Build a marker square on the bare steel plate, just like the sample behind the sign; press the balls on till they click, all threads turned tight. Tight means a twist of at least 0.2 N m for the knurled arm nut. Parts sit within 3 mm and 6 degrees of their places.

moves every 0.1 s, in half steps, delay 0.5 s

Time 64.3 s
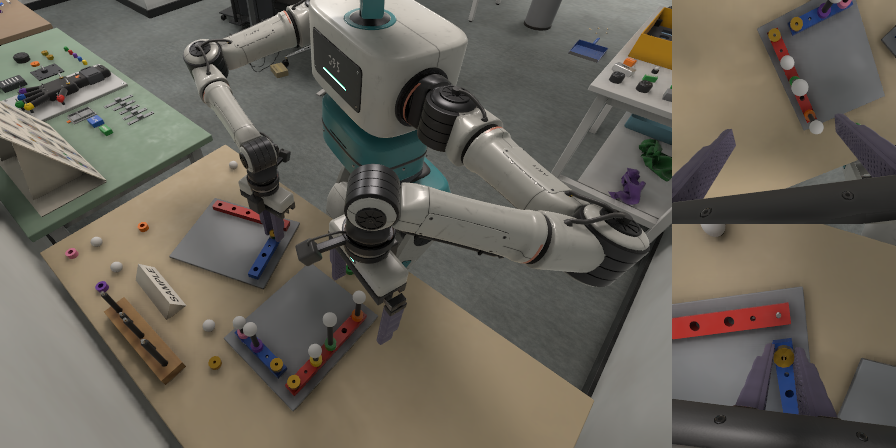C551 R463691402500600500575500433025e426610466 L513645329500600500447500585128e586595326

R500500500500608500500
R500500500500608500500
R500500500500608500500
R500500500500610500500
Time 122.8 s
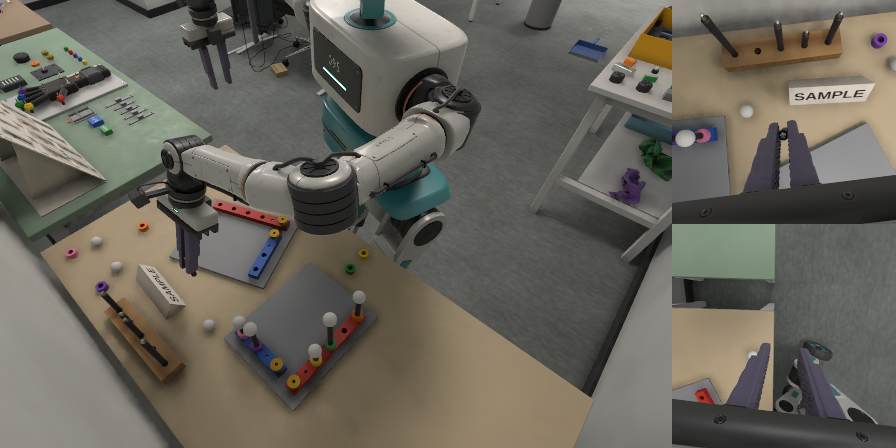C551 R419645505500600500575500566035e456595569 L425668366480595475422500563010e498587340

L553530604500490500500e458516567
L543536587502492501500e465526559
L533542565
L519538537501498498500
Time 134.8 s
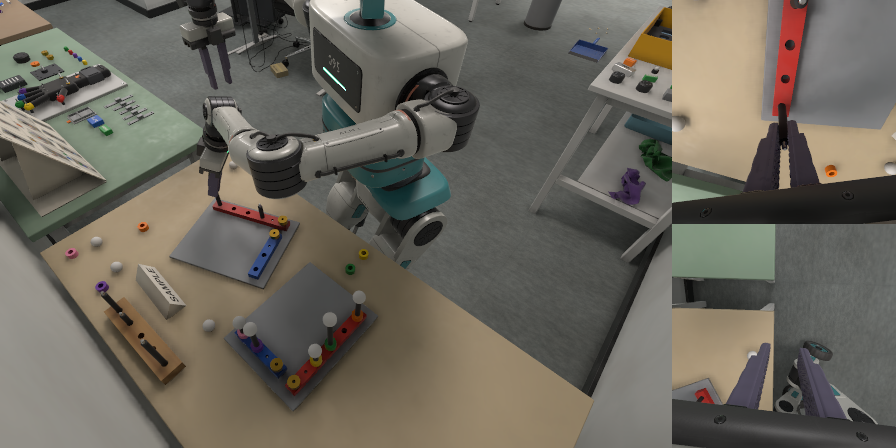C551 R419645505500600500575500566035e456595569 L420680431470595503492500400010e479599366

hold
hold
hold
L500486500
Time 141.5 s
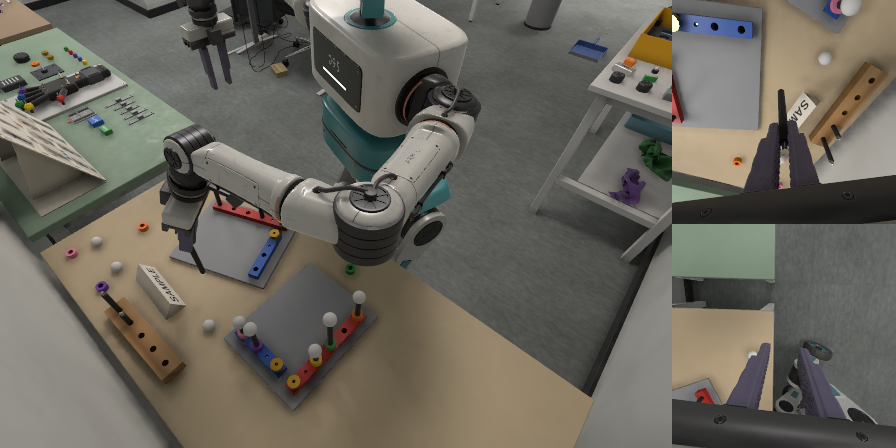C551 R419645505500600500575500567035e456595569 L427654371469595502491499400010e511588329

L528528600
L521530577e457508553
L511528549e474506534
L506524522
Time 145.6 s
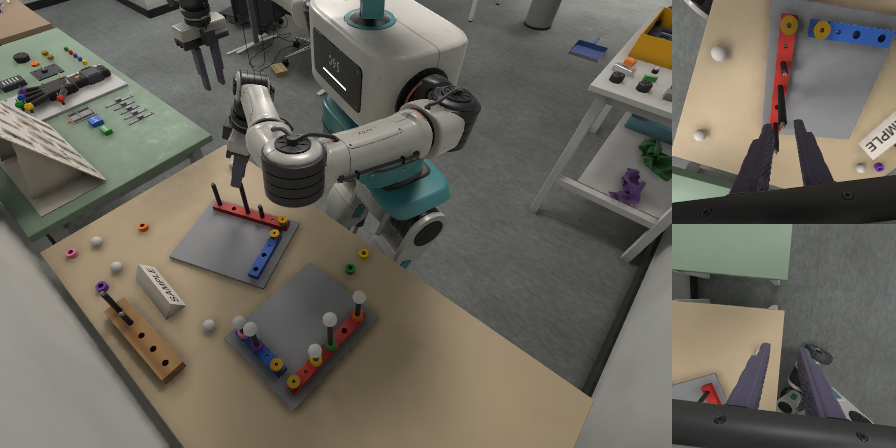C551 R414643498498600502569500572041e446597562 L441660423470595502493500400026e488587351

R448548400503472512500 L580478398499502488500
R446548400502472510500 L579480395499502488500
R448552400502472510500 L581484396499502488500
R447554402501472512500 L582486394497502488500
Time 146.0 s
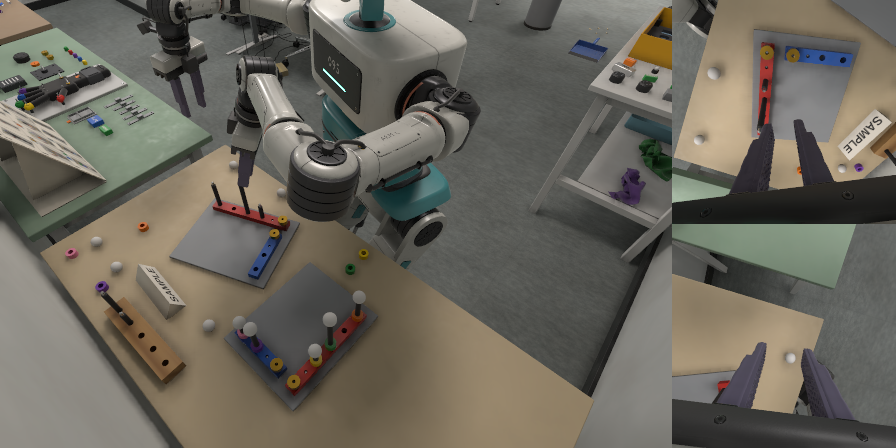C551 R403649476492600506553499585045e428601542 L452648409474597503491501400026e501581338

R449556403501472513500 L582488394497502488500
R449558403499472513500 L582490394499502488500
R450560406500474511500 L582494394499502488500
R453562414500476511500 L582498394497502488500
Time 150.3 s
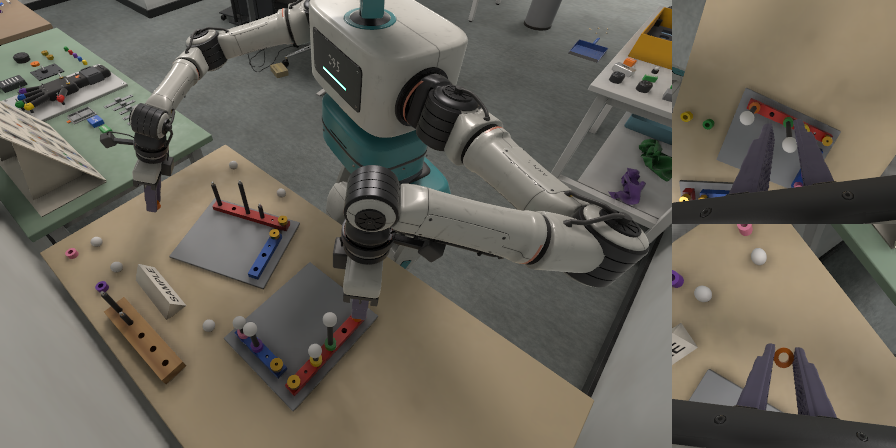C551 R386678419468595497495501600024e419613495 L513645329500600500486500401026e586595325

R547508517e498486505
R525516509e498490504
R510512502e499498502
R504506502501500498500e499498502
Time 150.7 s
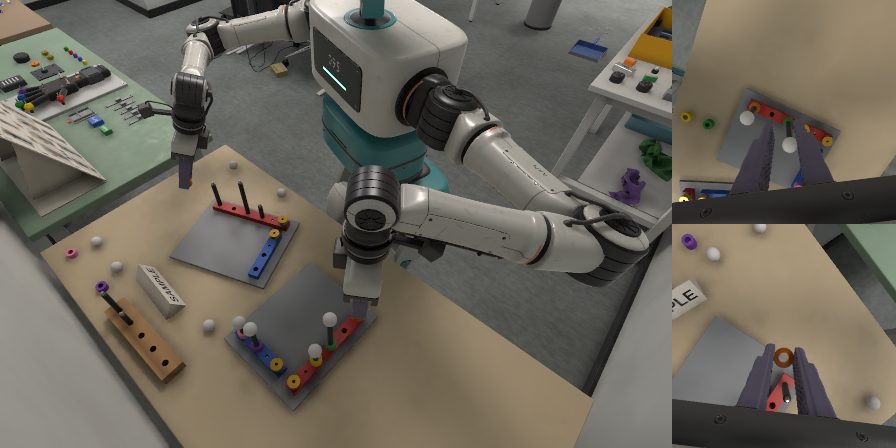C551 R409665427468595496492501600024e418610503 L513645329500600500486500401026e586595325

Re499498502
R500500500
hold
R499504497
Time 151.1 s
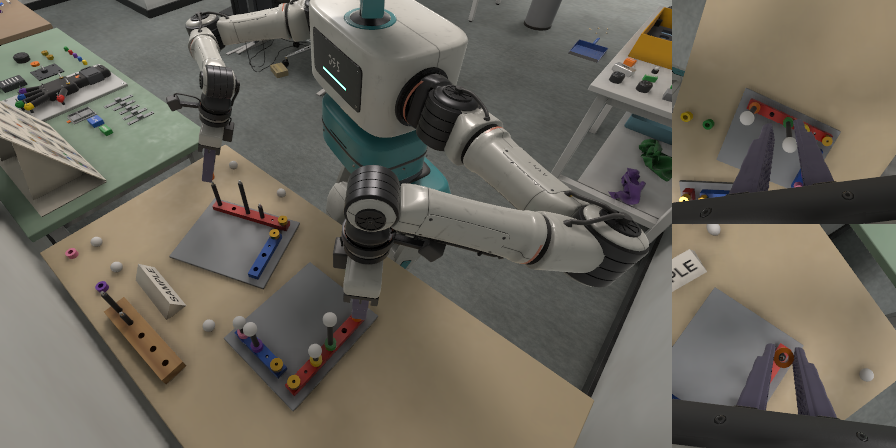C551 R420665431468595496491501600024e418608504 L513645329500600500486500401026e586595325

R499510497
R499512497
R500514500
R500516500
R500518500
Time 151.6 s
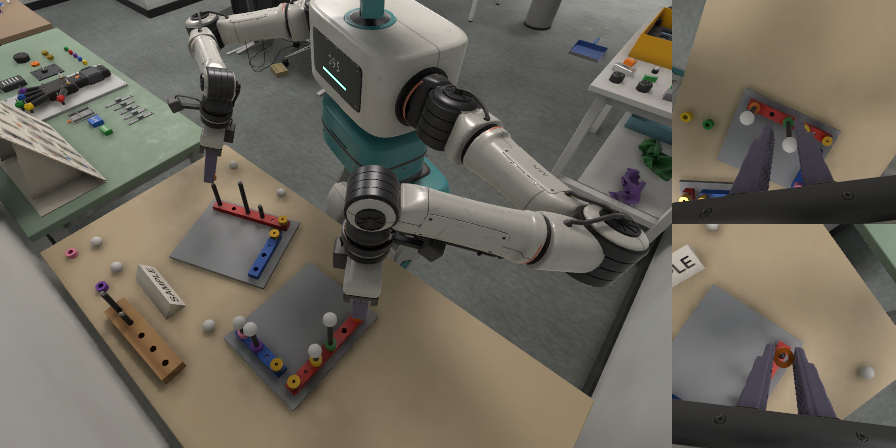C551 R421666431469595497491500600024e418608504 L513645329500600500486500401026e586595325

R500520500
R500526500
R500542500
R500558500
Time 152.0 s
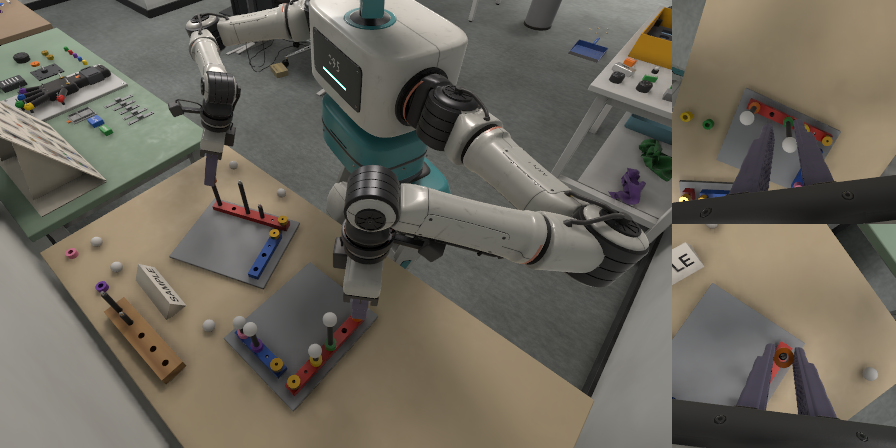C551 R420669430469595497491500600024e418609504 L513645329500600500486500401026e586595325

R500568500
R500564500
R500546500
R500526500
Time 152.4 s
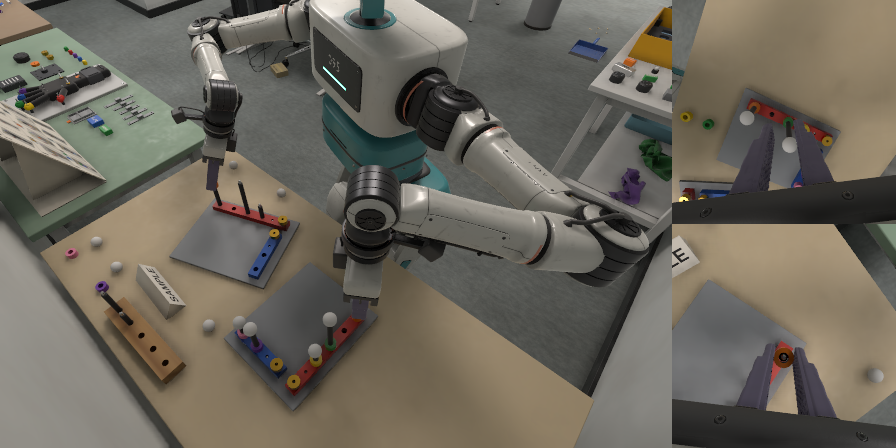C551 R420672430469595497491500600024e418612504 L513645329500600500486500401026e586595325

R500512500
R500504500
hold
hold
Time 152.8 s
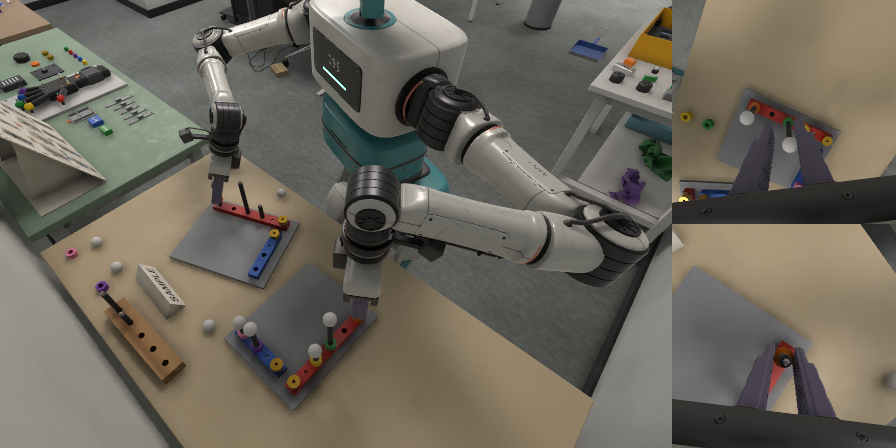C551 R420687430469595497491500600024e420618504 L513645329500600500486500401026e586595325

R500502500500500500511
hold
hold
R500500500
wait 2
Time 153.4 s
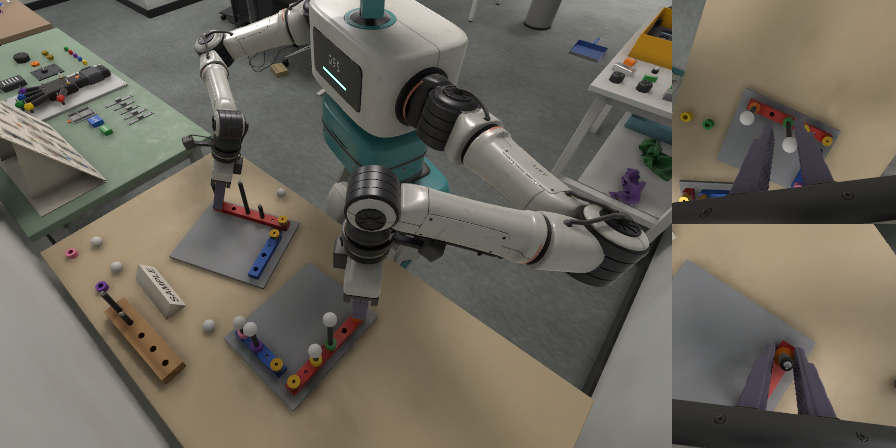C551 R420691430469595497491500600024e420620505 L513645329500600500486500401026e586595325

hold
hold
R500484500 L496488500
R500464500 L487476501499500502519
R500436500 L463480505500500504500
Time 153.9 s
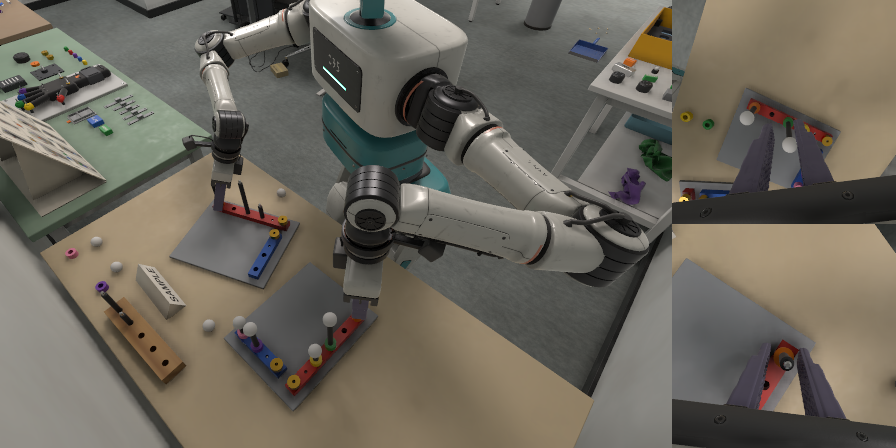C551 R420691430469595497491500600035e420620505 L513645329500600500486500401026e586595325

R500412500 L436490511501500507500
R499408502e488450497 L408508514502500510500e434482475
R499416508 L389522519501500512500
R498430534502500496500 L383534518501500513500
R498442565502502490500 L382544520502500514500
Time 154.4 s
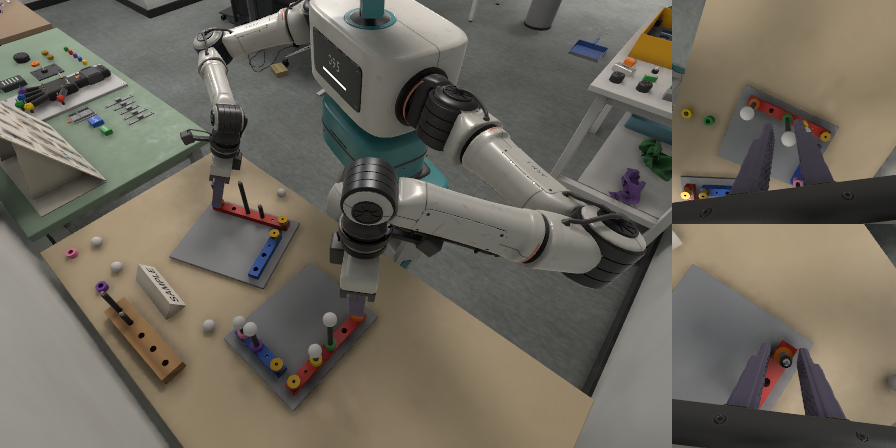C551 R421685431469595497491500600035e420618505 L511642329499600500486500401026e585595325

R496448592501504487500 L382548520502500514500
R496450612502502486500 L385550519501500513500
R497454621502502486500 L387554518500500515500e421508500
R496458623502504486500 L388560516502500516500
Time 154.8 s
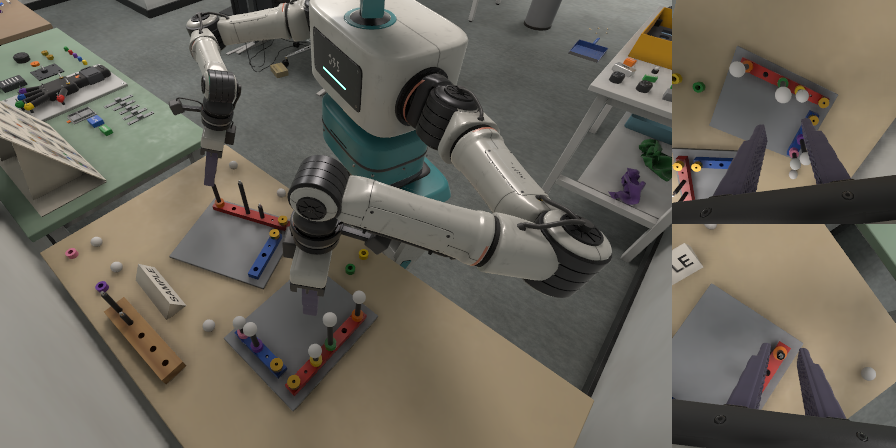C551 R420666432469595497491501600035e418609505 L490645333492600501486500401045e570592320

R496462623503504484500 L392564516502500514500
R496466623503504484500 L396568518501500513500
R495472625503504484500 L406574515501500513500
R496478623503502484500 L420576513500500511500
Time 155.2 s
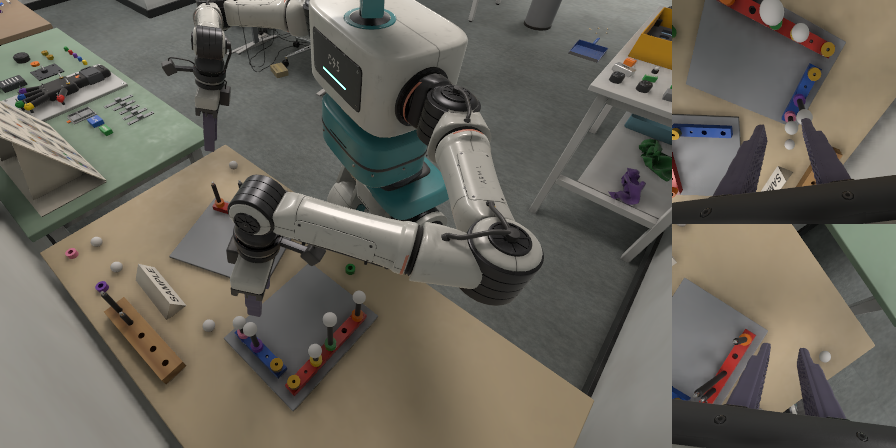C551 R420654454478598498492501600035e421603525 L464655337483599503486500401045e551592317

R498486608502502486500 L447574507499500508500
R498496589502502490500 L473570501
R498508558502502495500 L492554499
R498514530502502496500 L498534499501500503500
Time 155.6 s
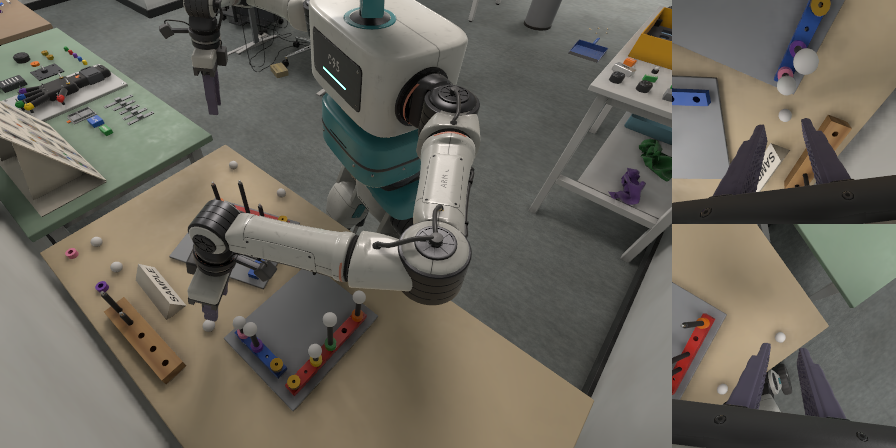C551 R419646481489599499495501600035e435598551 L441670341474596504485501401045e533597320

R499510513 L501516498
hold
hold
hold
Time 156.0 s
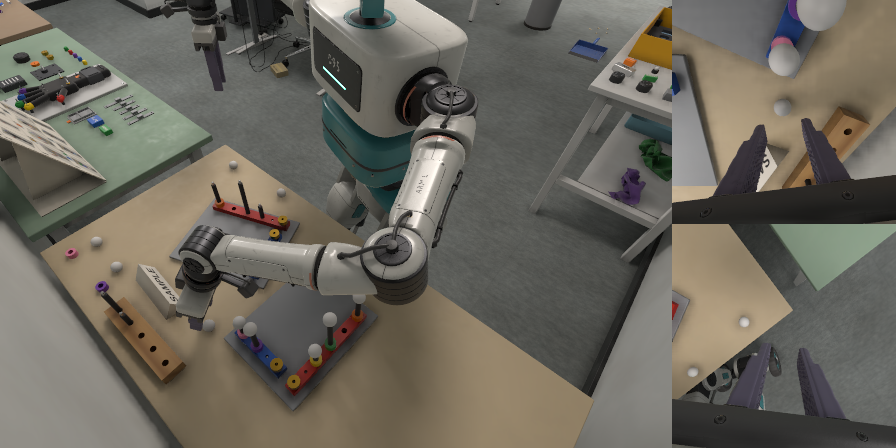C551 R419643503498600499496501600035e453595567 L431685343470595504485500401045e523605323

L500514500
L502528501
L502534501e497508503
L500534500
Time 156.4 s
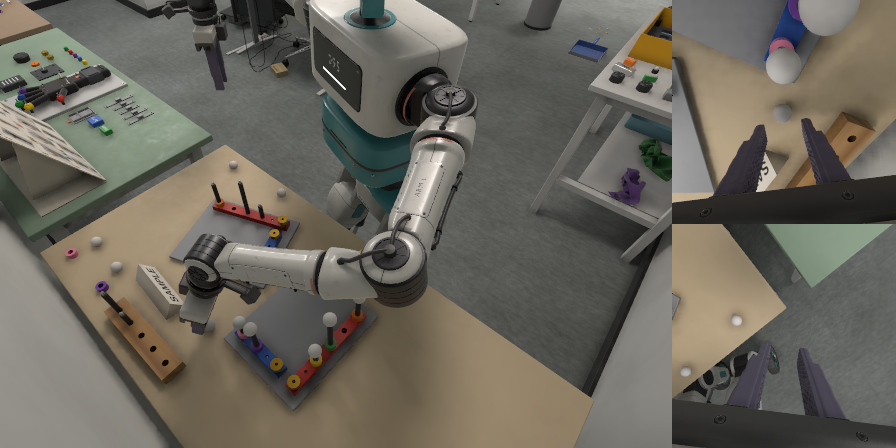C551 R419645505500600500497500600035e456594569 L431688343469595505485500401045e523607324

L498526499
L500518500
L500508500
hold
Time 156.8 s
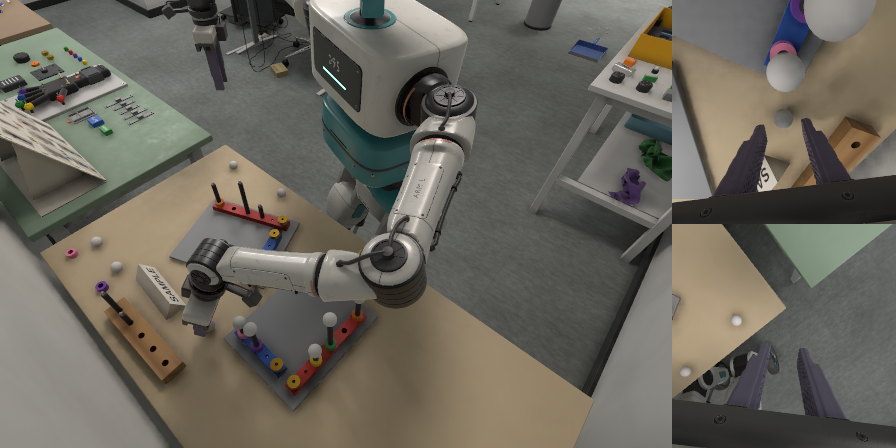C551 R419645505500600500497500600035e456594569 L431692343470595505485500401045e523608324

hold
L500500500500498500460
L500500500500498500460
L500500500500500500460
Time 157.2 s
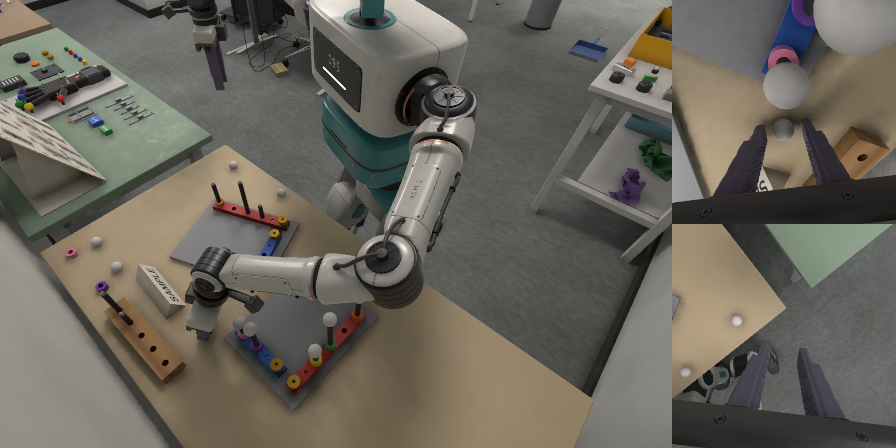C551 R419645505500600500497500600035e456594569 L431697343470595505485500401045e522610325

L499500502500502500460
L500500500500500500474
L500500500
hold
hold
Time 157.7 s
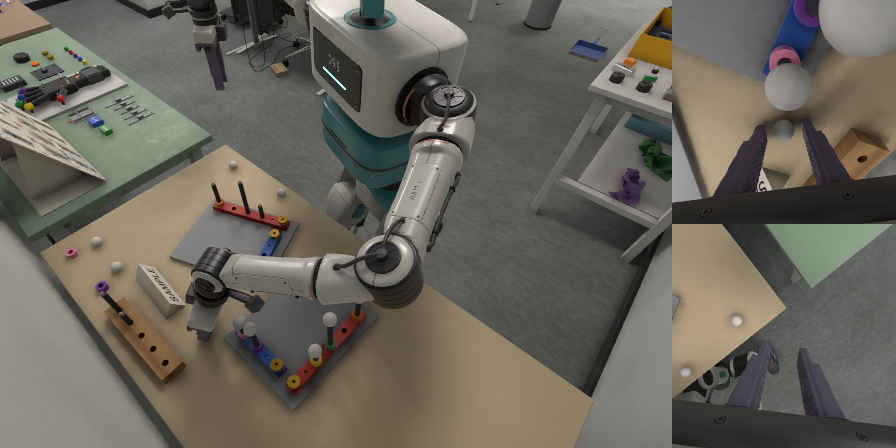C551 R419645505500600500497500600035e456594569 L431697343469595505486500401044e521610325

hold
hold
L499486502
L499468508
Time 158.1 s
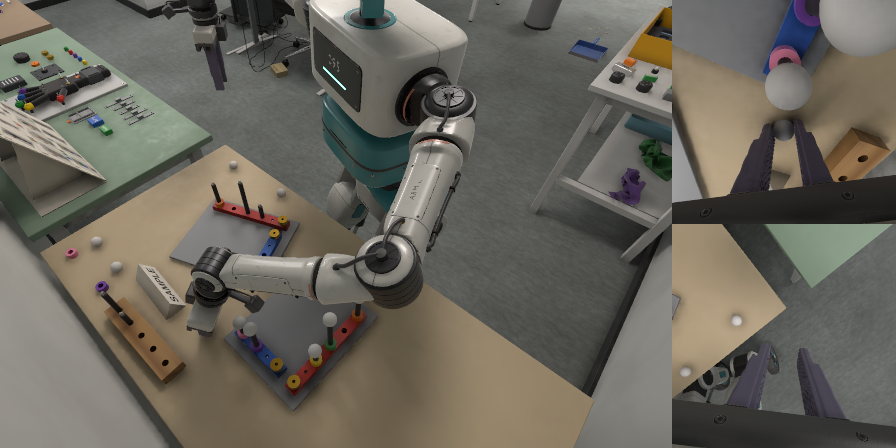C551 R419645505500600500497500600035e456594569 L431697343469595505486500401025e521610325

L496452533
L493444565500502500500
L489442594
L487444610
L486448616e445474526
L486450621e436472535
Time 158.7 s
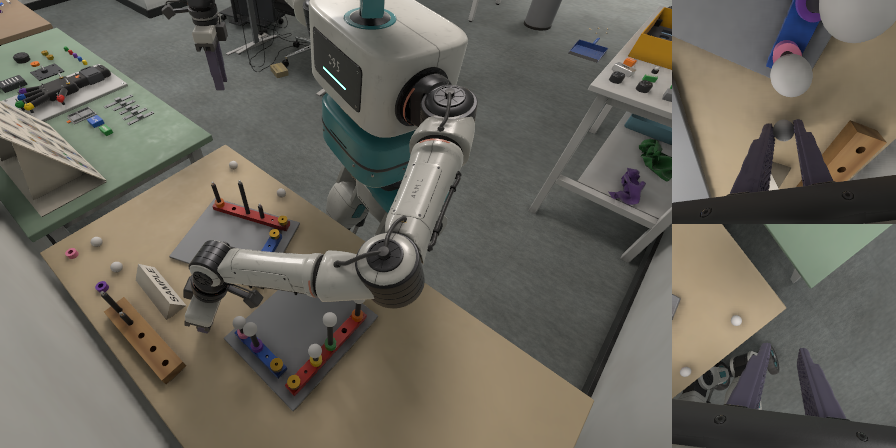C551 R419645505500600500497500600035e456594569 L431693345469595505486500401025e522609324

L487454623501502498500
L485458622
R500502500 L485464622
L485466622500502500500
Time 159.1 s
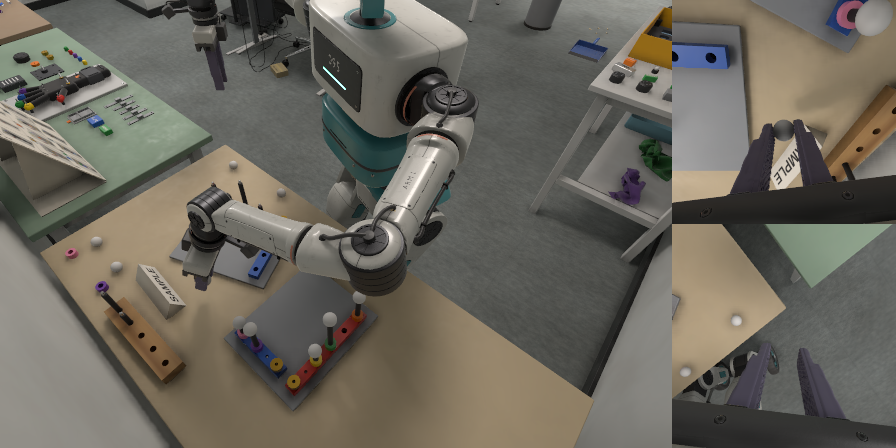C551 R419645505500600500497500600035e456594569 L428681363469595504485500401025e516604327

L485470624
L485474622502502501500
L487486608
L490498587
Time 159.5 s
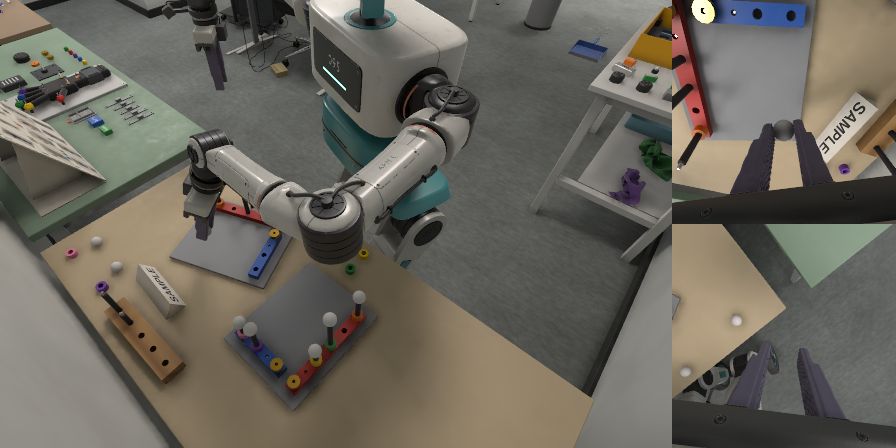C551 R419645505500600500497500600035e456595569 L425670393470595505485500401025e501599336

L492508558
L495516531
L500512511
hold
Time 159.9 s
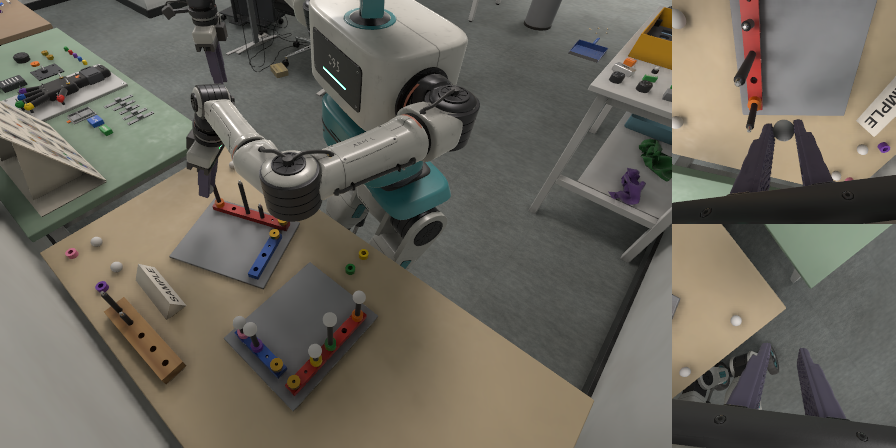C551 R419645505500600500497500600035e456595569 L422664420470595505483500401025e486596353

hold
hold
L499506497
L497510497
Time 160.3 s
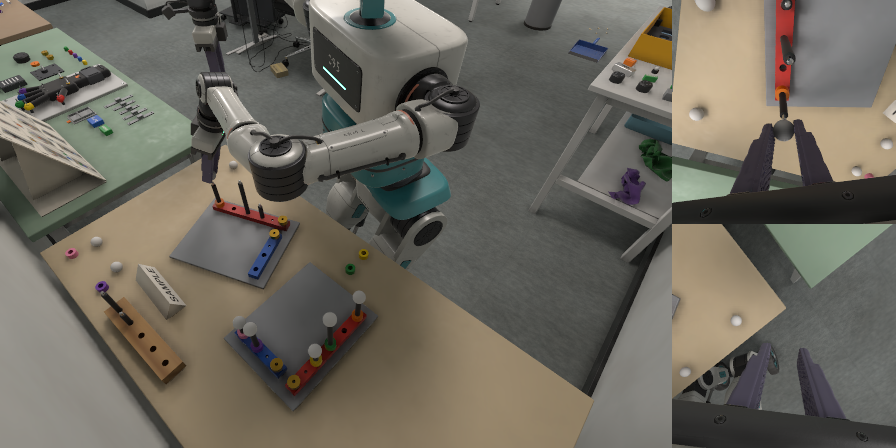C551 R419645505500600500497500600035e456595569 L421666431470595505483500401025e480597364

L497512497
L499510497
L501510498
L500510500
L500512500
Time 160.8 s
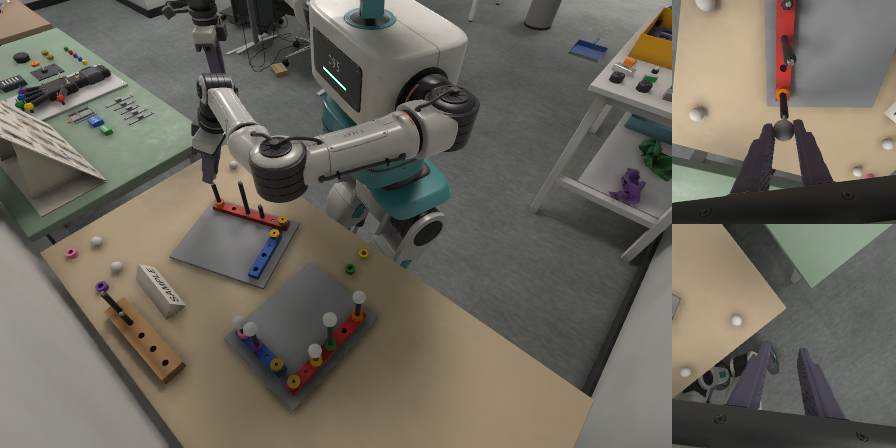C551 R419645505500600500497500600035e456595569 L421667431470595506483501401025e481598363

L499514502
hold
hold
hold
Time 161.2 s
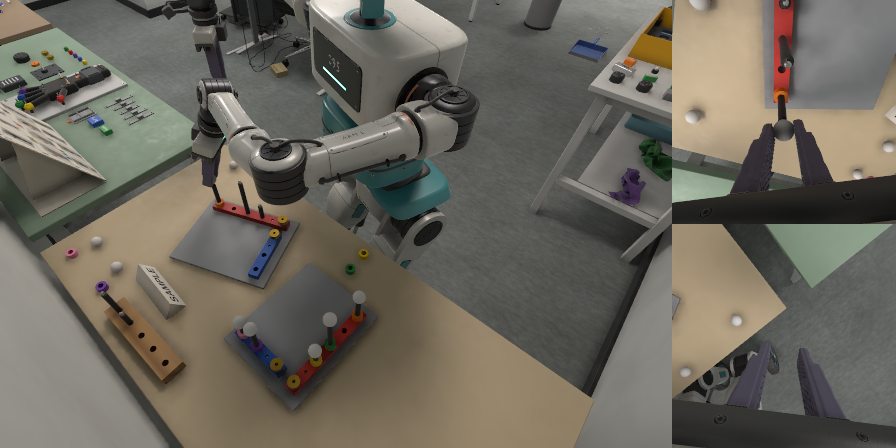C551 R419645505500600500497500600035e456595569 L420669431470595506483500401025e481599363

L503512499
L503520499
L503526497e500504500
L504532495499500497500
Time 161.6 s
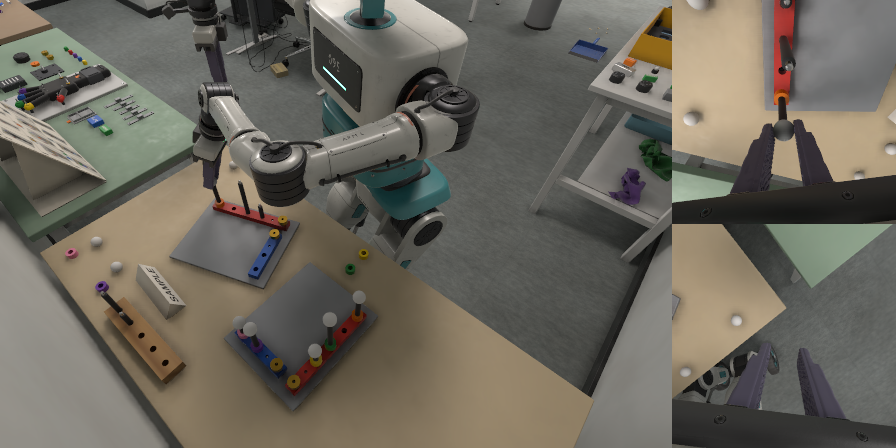C551 R419645505499600500497500600035e456595569 L420671431469595506483500401025e481600364

L505536493
L507540494
hold
hold
L506530496
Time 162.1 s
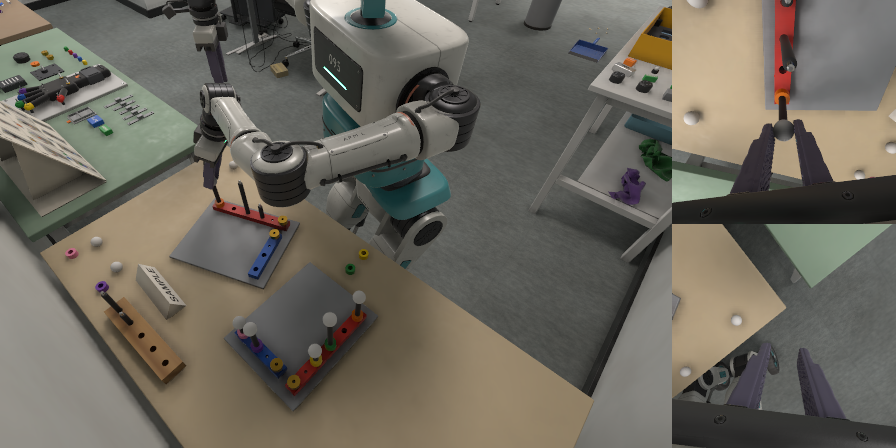C551 R419645505499600500497500600035e456595569 L420671431468595506483501401025e481600363

L506518496
L503512497
L503506499
hold
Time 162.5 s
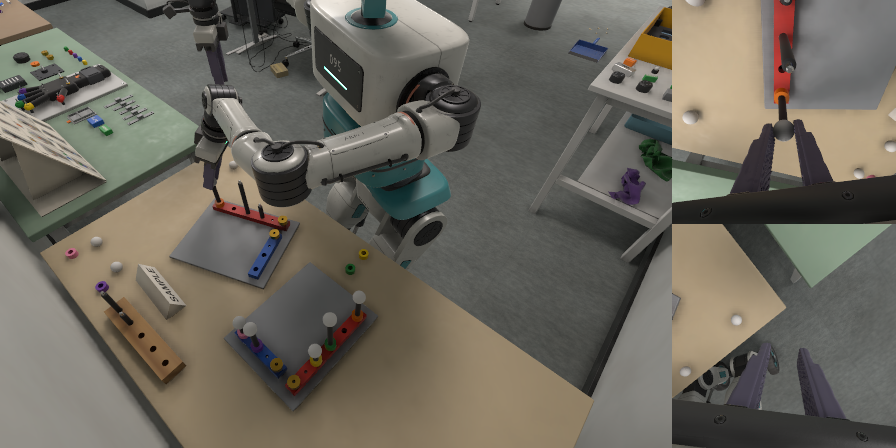C551 R419645505499600500497500600035e456595569 L420671431467594506483501401025e481600363

hold
L501504498499500497512
hold
hold
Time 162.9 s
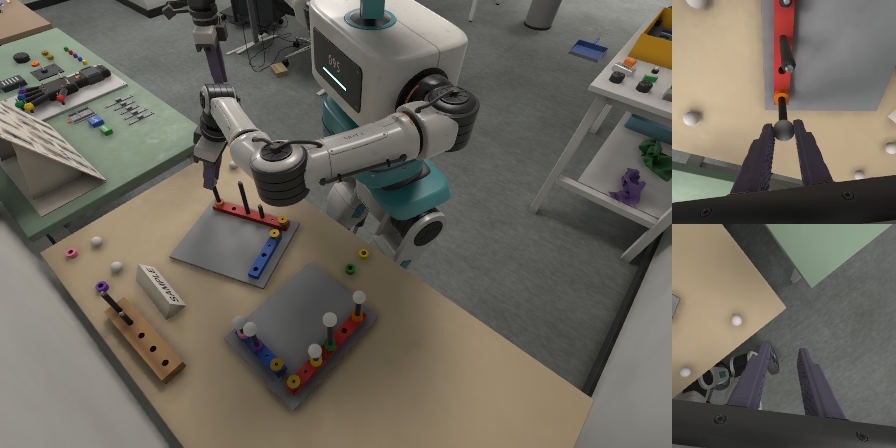C551 R419645505499600500497500600035e456595569 L420671431469595506483501401025e481600363

hold
hold
hold
L500494500
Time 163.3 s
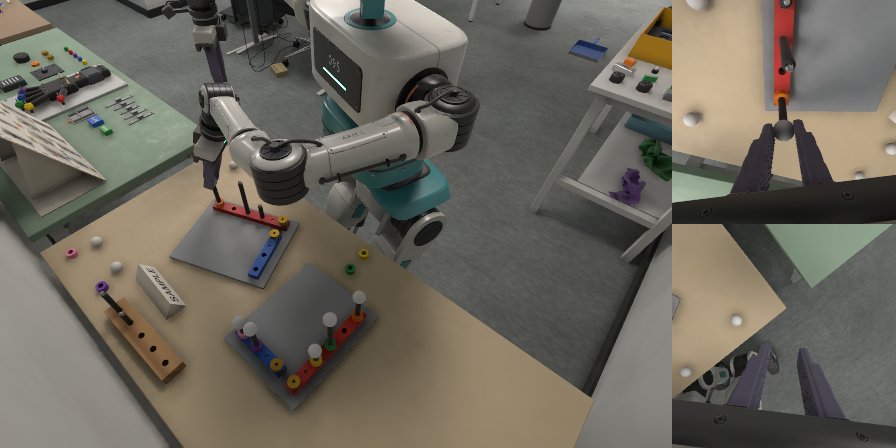C551 R419645505499600500497500600035e456595569 L420671431469595506483500401025e481599363

L500482500
L500466500
L500456500
L500452500
L500456500
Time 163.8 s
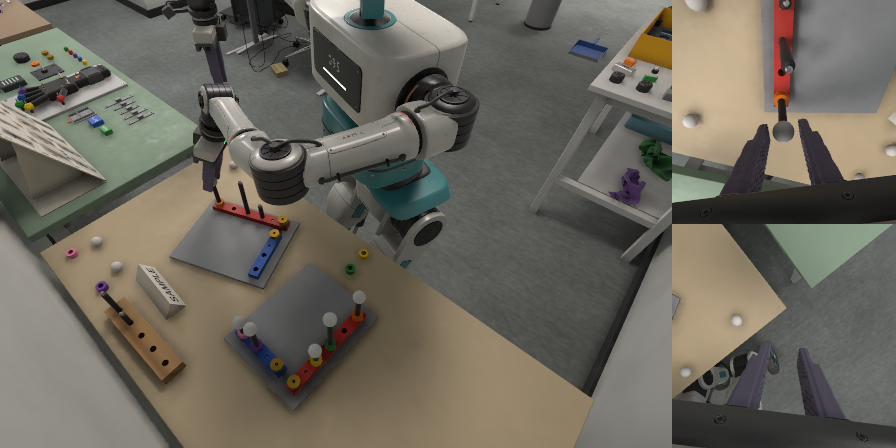C551 R419645505500600500497500600035e456595569 L420672431470595505483500401037e481600364

L499468502
L500482500
hold
hold
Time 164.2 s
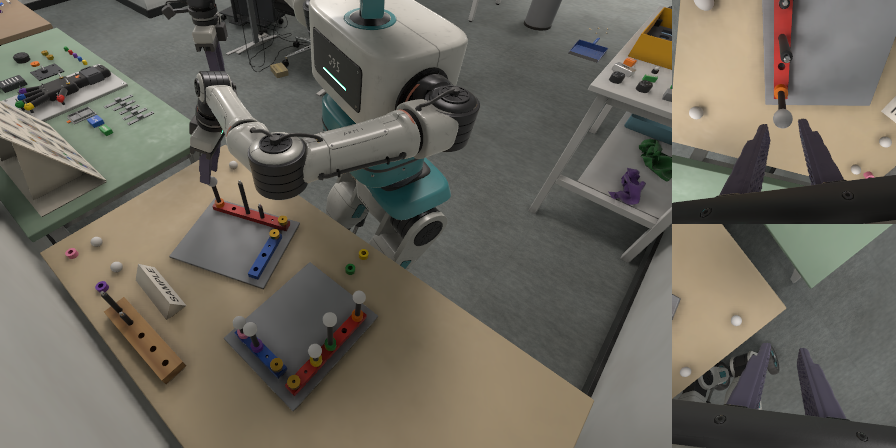C551 R419645505500600500497500600035e456595569 L420664431470595505483500401037e481596363

L500500500
hold
hold
B499500505
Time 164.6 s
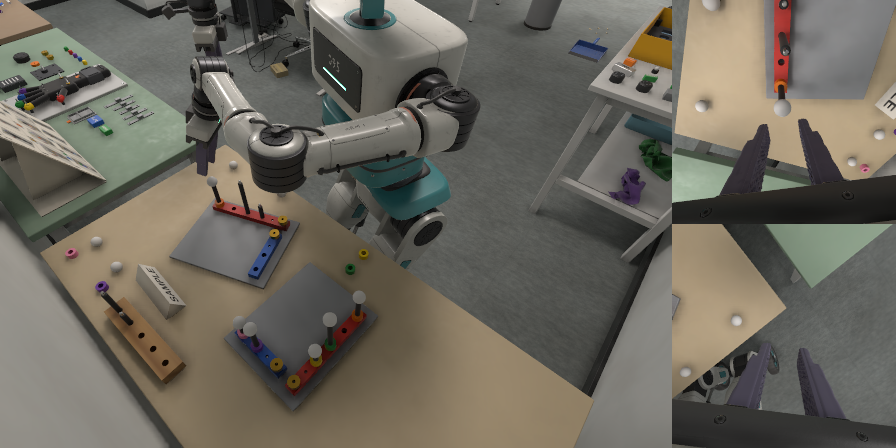C551 R419645505500600500497500600035e456595569 L420657431470595505483500401037e481592363

B499500515
B498500526
R499500497 B498500536
L501500498 B497500545
B497500553
L501500498 B496500560
B496500566
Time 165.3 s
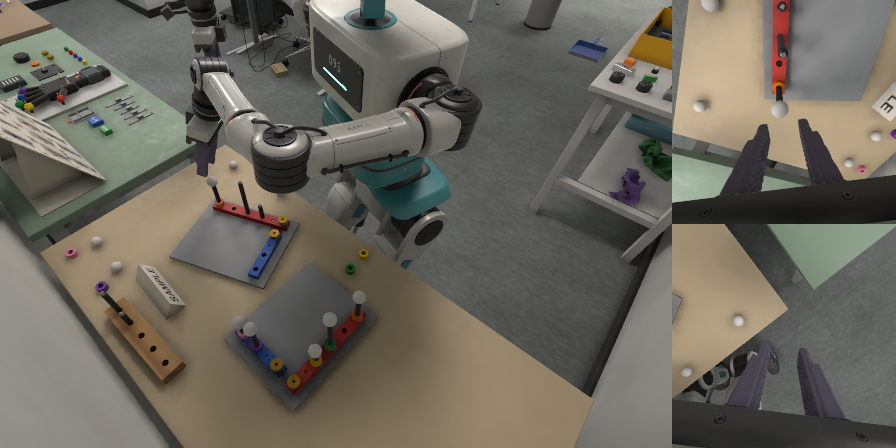C551 R418645503500600500495500600035e454595567 L421657429470595505485500401037e483592362

R501500498 B495499571
B495499575
L500500500 B495500577
B495500577
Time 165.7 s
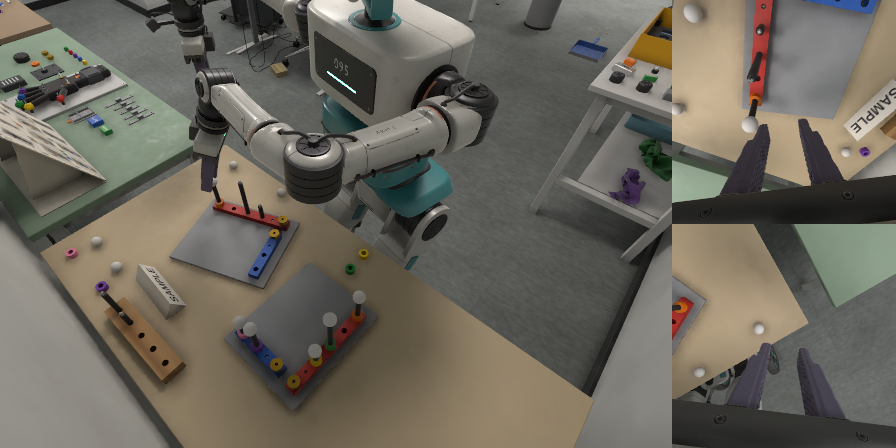C551 R414645490500600500484500599035e440595556 L426657416470595501496500400037e497592357

B495500577
B495499575
B496499571
B496500566
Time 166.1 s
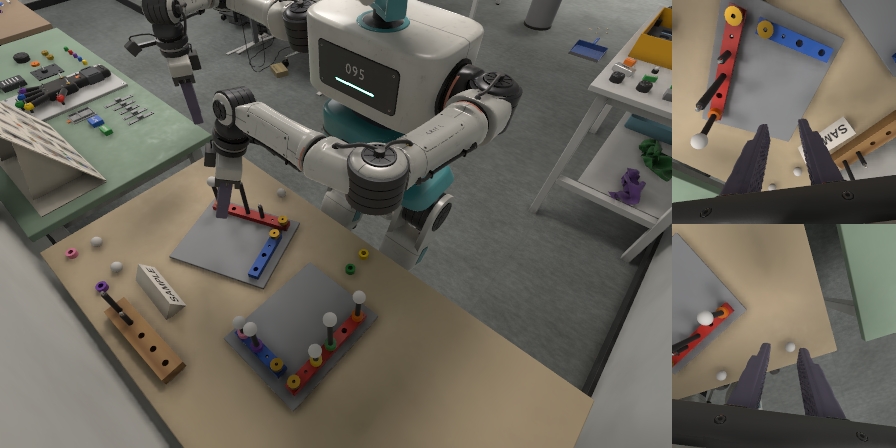C551 R410645462500600500461500592035e422595534 L440657393470595494520500402037e520592352

B496500559
B497500552
B498500544
R497500501 B498500535
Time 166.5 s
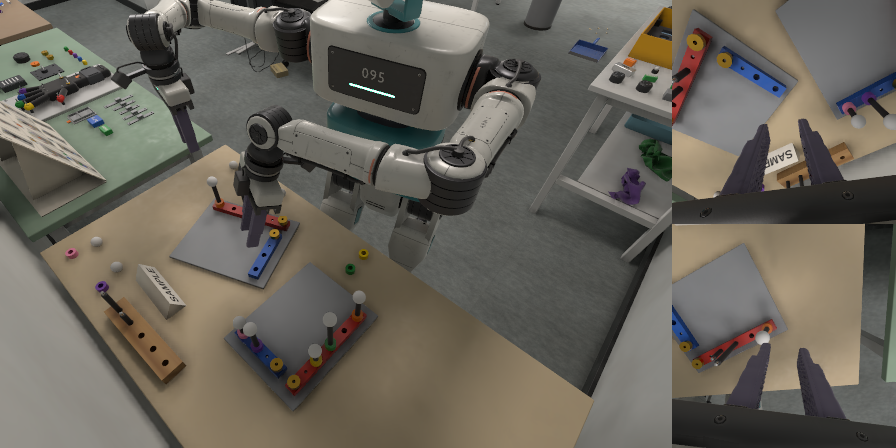C551 R414645433500600500440500580035e408595507 L459657373472595487543500410037e547592353

L499500502 B498500525
B499500514
R499500502 L497500501
hold
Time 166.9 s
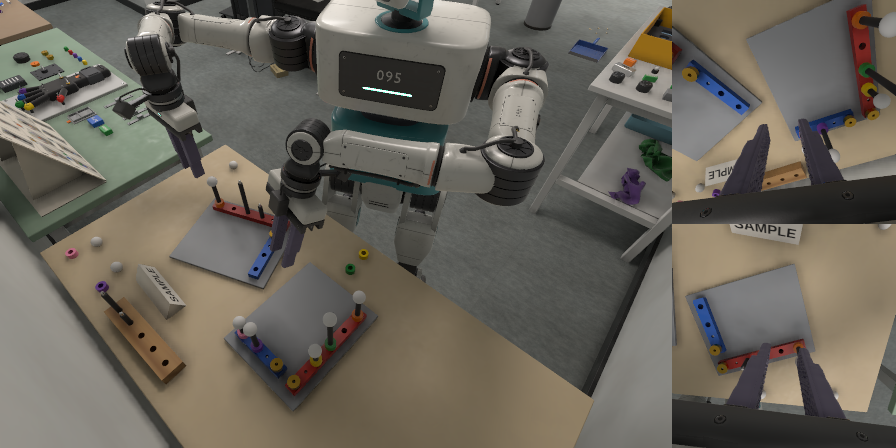C551 R421645412500600500426500568035e402595483 L476657362475595482559500419037e567592358

hold
hold
hold
R495492491499504502500 L506486501
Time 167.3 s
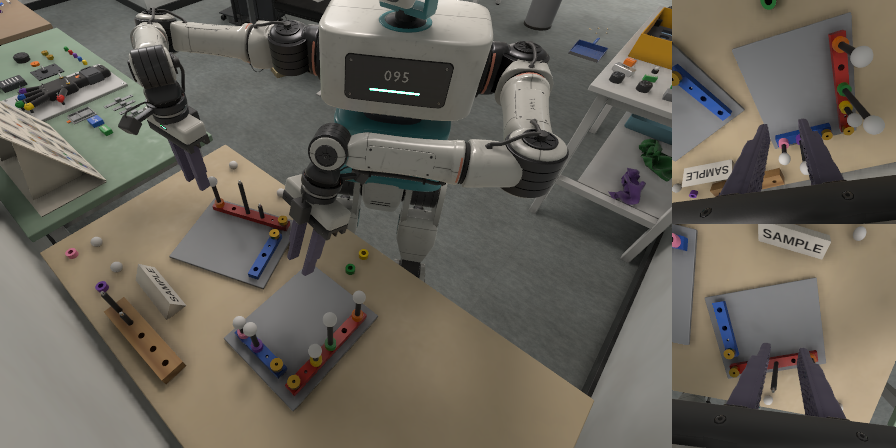C551 R426645404500600500421500561035e401595473 L485657358477595480565500424037e575592361

R488484482499508502500 L517472501
R475494456496520505500 L547464503502500496500
R463510431492532508500 L579462504504500495500
R450526410491540509500 L605462505506500496500
